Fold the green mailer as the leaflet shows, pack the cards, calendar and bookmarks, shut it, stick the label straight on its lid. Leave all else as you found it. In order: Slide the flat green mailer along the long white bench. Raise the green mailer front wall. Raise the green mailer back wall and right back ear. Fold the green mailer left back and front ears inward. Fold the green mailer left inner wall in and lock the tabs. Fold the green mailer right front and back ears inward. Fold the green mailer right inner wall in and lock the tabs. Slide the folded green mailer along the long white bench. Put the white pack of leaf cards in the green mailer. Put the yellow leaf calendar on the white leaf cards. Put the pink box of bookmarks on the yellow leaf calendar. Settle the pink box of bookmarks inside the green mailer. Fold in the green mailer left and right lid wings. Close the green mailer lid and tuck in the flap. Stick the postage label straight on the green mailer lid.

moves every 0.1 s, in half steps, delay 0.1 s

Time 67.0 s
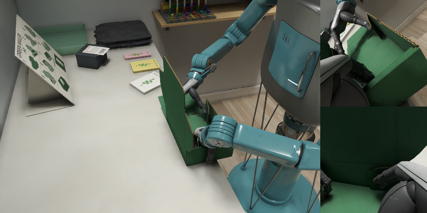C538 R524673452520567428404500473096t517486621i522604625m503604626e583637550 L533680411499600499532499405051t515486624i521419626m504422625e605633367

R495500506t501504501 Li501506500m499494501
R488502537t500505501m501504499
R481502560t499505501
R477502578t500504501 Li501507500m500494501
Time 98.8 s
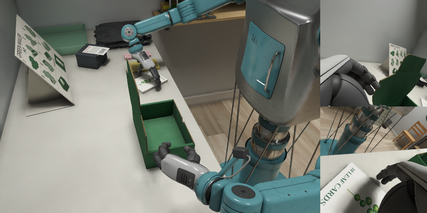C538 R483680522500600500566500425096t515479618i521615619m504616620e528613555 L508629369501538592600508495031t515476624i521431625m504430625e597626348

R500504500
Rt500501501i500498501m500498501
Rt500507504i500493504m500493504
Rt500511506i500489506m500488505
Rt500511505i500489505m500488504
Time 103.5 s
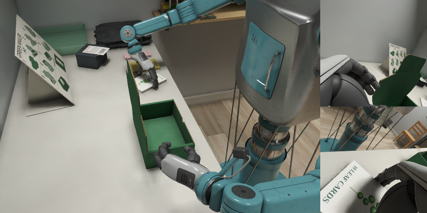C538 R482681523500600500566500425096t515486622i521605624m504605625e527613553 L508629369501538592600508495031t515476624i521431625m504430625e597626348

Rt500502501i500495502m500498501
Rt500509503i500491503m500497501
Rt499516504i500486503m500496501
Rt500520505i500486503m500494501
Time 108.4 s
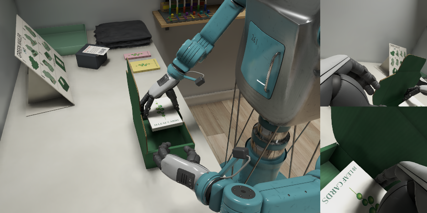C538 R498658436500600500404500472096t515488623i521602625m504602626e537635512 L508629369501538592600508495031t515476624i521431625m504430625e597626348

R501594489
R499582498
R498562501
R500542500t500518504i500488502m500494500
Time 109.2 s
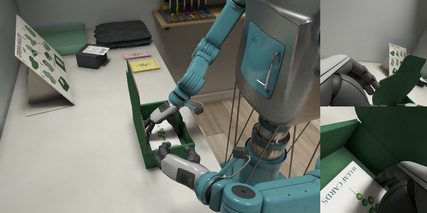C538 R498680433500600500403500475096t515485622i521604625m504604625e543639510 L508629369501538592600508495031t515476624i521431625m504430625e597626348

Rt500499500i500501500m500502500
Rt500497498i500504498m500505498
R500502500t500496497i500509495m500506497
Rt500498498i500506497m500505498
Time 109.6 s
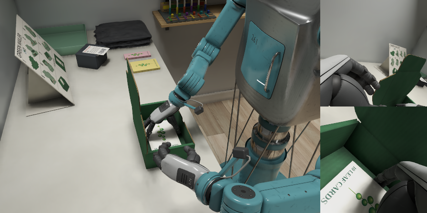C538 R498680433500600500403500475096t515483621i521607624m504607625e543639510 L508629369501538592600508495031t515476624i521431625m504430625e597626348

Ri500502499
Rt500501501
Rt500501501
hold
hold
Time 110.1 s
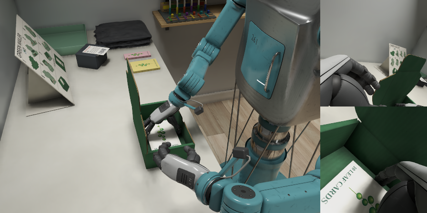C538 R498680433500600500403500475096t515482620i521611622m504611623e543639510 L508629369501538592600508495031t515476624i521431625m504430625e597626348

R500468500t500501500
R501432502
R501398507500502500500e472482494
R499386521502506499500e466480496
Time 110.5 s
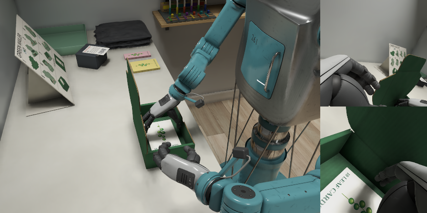C538 R498671433500600499403500475096t515483620i521611622m504611623e542638509 L508629369501538592600508495031t515476624i521431625m504430625e597626348

R491412567502516499500e478490527
R487450614502528499500e497502565
R482474640500534500500e510506588
R480484647500538500500i500499500m500499500e518502592
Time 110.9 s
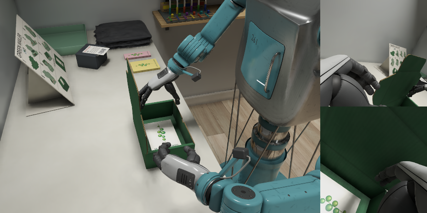C538 R496654450500600499401500489096t515483620i521611622m504611623e538636515 L508629369501538592600508496031t515476624i521431625m504430625e597626348

R479490650502542499500e521500590
R479490650502548499500e524496583
R479490650503552500500e525492574
R480490644503556500500e523490566
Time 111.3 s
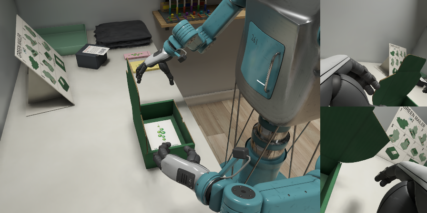C538 R491652480500600499402500520096t515483620i521609622m504610623e542636534 L508629369501538592600508496031t515476624i521431625m504430625e597626348

R481492623502550499500e500468576
R484494603502542499500e473432596
R485492595503538500500e471420596
R485492608500544500500e491428583
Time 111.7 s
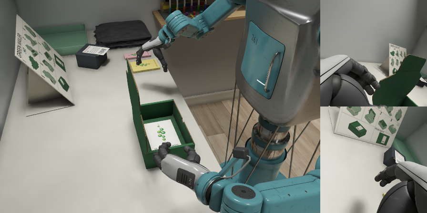C538 R488650505500600500414500552096t515483620i521610622m504610623e542628551 L508629369501538592600508496031t515476624i521431625m504430625e597626348

R482490627500552500500e509442574
R479488640500556500500e521452562
R481488639500554500500e524460550
R483490619502546499500e520470535
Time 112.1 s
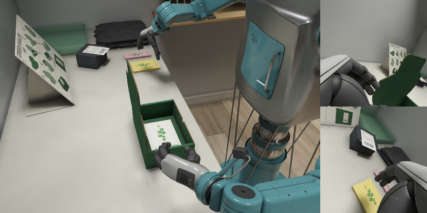C538 R483648532500600499439500579096t515483620i521610622m504610623e543615567 L508629369501538592600508496031t515476624i521431625m504430625e597626348

R488492593502538499500e513478523
R493494556501524502500
R497498522501510502500
hold
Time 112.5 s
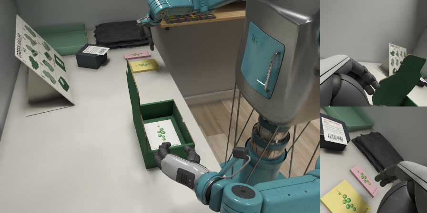C538 R481646549500600499460500591096t515483620i521610622m504610623e546610573 L508629369501538592600508496031t515476624i521431625m504430625e597626348

hold
R495532514502504499500
R489564529502510499500
R487590538501514502500
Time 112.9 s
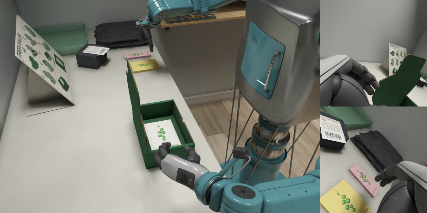C538 R481651551500600500462500592096t515483620i521610622m504610623e547611573 L508629369501538592600508495031t515476624i521431625m504430625e597626348

R485602539501514502500
R489604531501512502500
R493598521501508502500
R497578510
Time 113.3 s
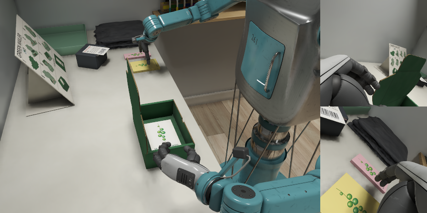C538 R478671558500600501471499596096t515483620i521610622m504610623e549617569 L508629369501538592600508496031t515476624i521431625m504430625e597626348

R500554503t500502501i500499501m500498501e501514489
R500528500t500507503i500494503m500492502
Rt500511504i500490504m500489502
Rt500510503i500489502m500489501
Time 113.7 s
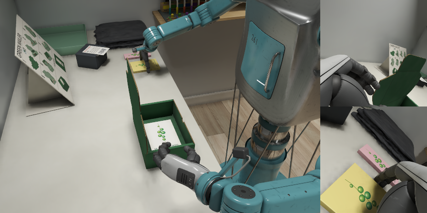C538 R477681559500600501471499596096t515487622i521607624m504606624e550621567 L508629369501538592600508495031t515476624i521431625m504430625e597626348

Rt500507502i500494501m500496501
Rt500499500i500502500
Rt500502500i500496501m500498500
Rt500510501i499489502m500494500
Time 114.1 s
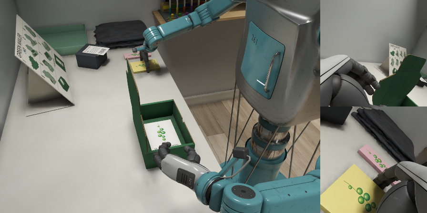C538 R478681559500600501471499596095t515491624i521602625m504600625e550621567 L508629369501538592600508495031t515476624i521431625m504430625e597626348

Rt500518502i499484502m500492500
Ri500488502
R500498500t500523504i500483500m500488500
R499494498i500483500
R500492500t501523504
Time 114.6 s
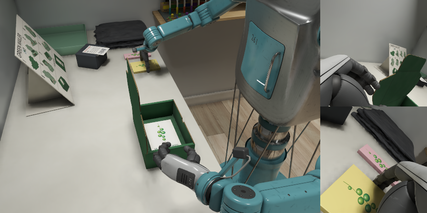C538 R478681559500600501471499596089t515492624i521596626m504596625e550621567 L508629369501538592600508495031t515476624i521431625m504430625e597626348

R500488500m500491500
R500484500
R500474500
R500470500
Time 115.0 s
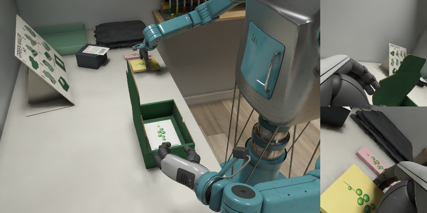C538 R478678559500600501471499596089t515492624i521595625m504595625e550620567 L508629369501538592600508495031t515476624i521431625m504430625e597626348

R500478500
hold
hold
hold
R499482493500494500500
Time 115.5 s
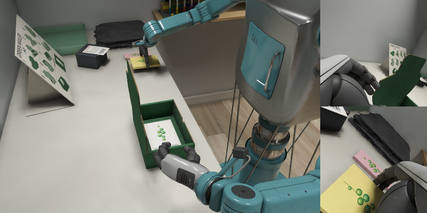C538 R478675559500600501471499596089t515492624i521595625m504595625e549619568 L508629369501538592600508495031t515476624i521431625m504430625e597626348

R502462483499488498500
R503442475499480498500
R506432462500474500500
R510436434500464500500e494476515
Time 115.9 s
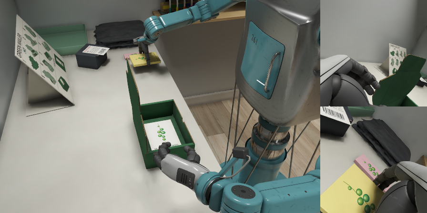C538 R478668556500600501464499593089t515492624i521595625m504595625e549616571 L508629369501538592600508495031t515476624i521431625m504430625e597626348

R515448408499456498500
R518468390499452498500
R520486378499454498500
R520494376499454498500
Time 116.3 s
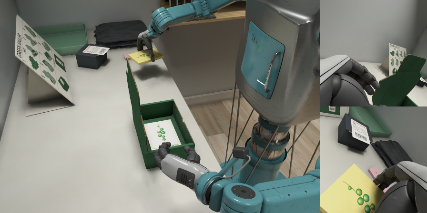C538 R481657538500600501438499578089t515492624i521595625m504595625e547614571 L508629369501538592600508495031t515476624i521431625m504430625e597626348

R523496376499454498500
R523496376498454501500t500523504e472526454
R520496376498454501500
R520496376499454498500
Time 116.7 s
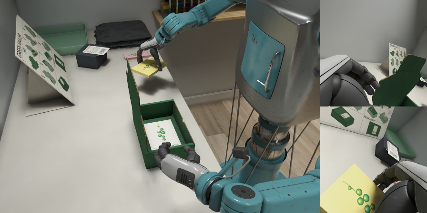C538 R486656512500600501415500553089t515492624i521595625m504595625e542621561 L508629369501538592600508495031t515476624i521431625m504430625e597626348

R523498376499454498500t500525504
R521498377500456500500
R520498376498458501500e468514429
R519496374497460500500t500523504
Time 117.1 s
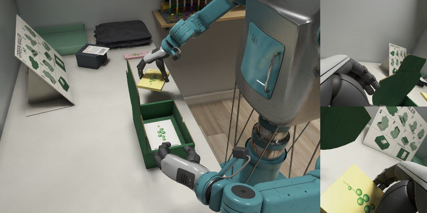C538 R491655485500600501402500522089t515492624i521595625m504595625e536626547 L508629369501538592600508495031t515476624i521431625m504430625e597626348

R517498375499464498500
R517498375499468498500
R516500377500470500500t500525504
R516504377498472501500e483496409
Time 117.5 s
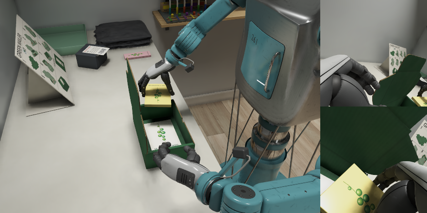C538 R495655459500600500400500495089t515491624i521595625m504595625e530629529 L508629369501538592600508495031t515476624i521431625m504430625e597626348

R513514383498474501500e489494417
R509544414497480500500t500523504e504504446
R505576451499488498500e517514477
R503584480e522518498
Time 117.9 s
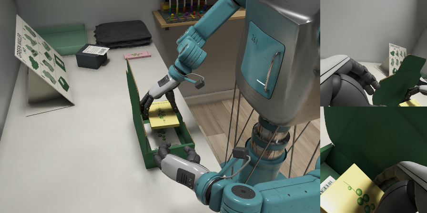C538 R498659435500600501403500477089t515492624i521595625m504596625e528628512 L508629369501538592600508495031t515476624i521431625m504430625e597626348

R500574497t500525504
R501556502
R500538503t500518504i500489501m500494500
R498520501t500506502i500496501m500498500
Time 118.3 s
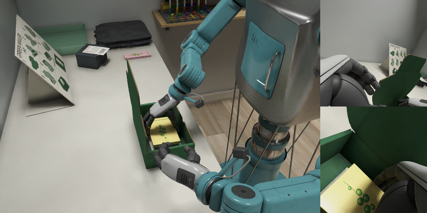C538 R498674433500600501403500475089t515492624i521595625m504596625e532632512 L508629369501538592600508495031t515476624i521431625m504430625e597626348

Rt500499500i500501500m500501500
Rt500499500
Rt500499500i500502500m500502500
R501500502t500499500i500502500m500502500
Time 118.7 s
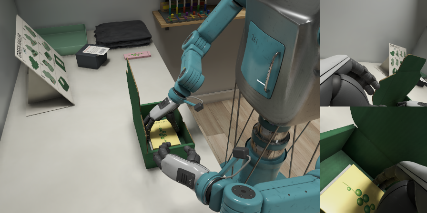C538 R498676433501600500403501475093t515489623i521597625m504597625e533632512 L508629369501538592600508495031t515476624i521431625m504430625e597626348

Rt500496498i500506500m500507500
Rm500508500
Rt500497499i500506499
Rt500501500
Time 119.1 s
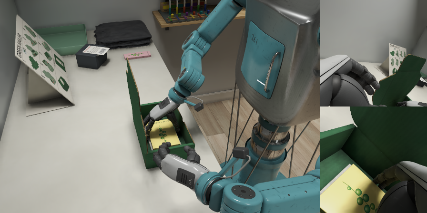C538 R498676433500600500403500475096t515486622i522603625m504603625e533632512 L508629369501538592600508495031t515476624i521431625m504430625e597626348

Rt500503502
hold
hold
R500470500i500499500
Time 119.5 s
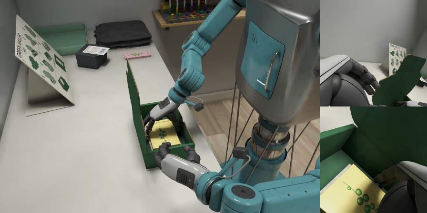C538 R498676433500600500403500475096t515488623i522606624m504606625e533632512 L508629369501538592600508495031t515476624i521431625m504430625e597626348

R501438502
R500408513500504500500e474480502
R497400532500508500500e471476512
R490424576500518500500e483486543
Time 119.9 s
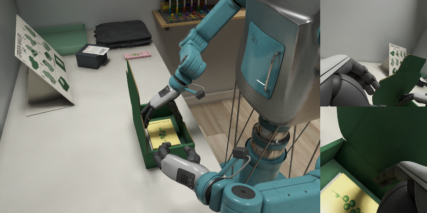C538 R498662435500600500403500477096t516488623i522605624m504606625e530630512 L508629369501538592600508495031t515476624i521431625m504430625e597626348

R485460615500528500500e499496577
R482482637502534499500
R481488642502536499500t500508502m500497500
R479492643502538499500t500514502i500495501m500492500
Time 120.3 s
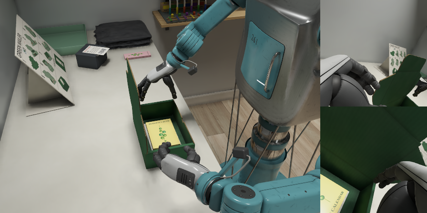C538 R495653458500600499400500496096t516488623i522605624m504606625e529628526 L508629369501538592600508495031t515476624i521431625m504430625e597626348

R476492642503540500500t500517501i500492501m500488500e525482597
R472492640503540500500i500491501m500488500e524474593
R471492639500542500500t499503499i500489500m500489500e527472588
R470492637500542500500t499501500i500494500m500495500e530470581
